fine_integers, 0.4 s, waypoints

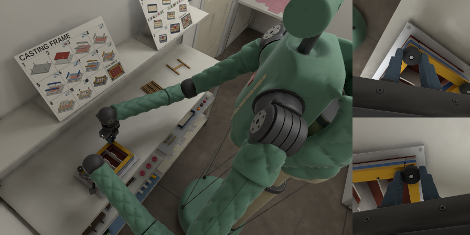R 736 116 896, 0 -1 -100, -19 -98 1, 27. L 667 366 898, -1 -2 -100, 100 8 -1, 27. Base. Camera 307 741 2027, 10 -62 -78, -95 -29 12
73614,11625,89611,31154,-3005,-39,2725,66720,36574,89821,21195,23060,-296,2727,0,0,0

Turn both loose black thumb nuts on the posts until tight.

73654,11792,89667,26699,-16493,-18,2364,66723,37082,89740,29281,11326,-66,2367,5,13,1
